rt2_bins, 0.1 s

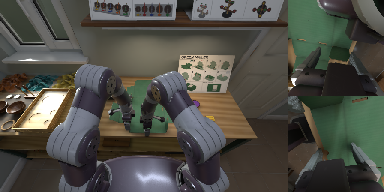R 363 -20 15, -1 0 -100, 100 -1 -1, 93. L 382 98 58, 0 0 -100, -100 1 0, 94. Base. Head 0 50. Camera 15 0 748, 65 0 -76, 0 -100 0

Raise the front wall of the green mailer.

0 128 128 128 128 128 128 0 130 128 131 128 128 128 0 128 128 128 128 128
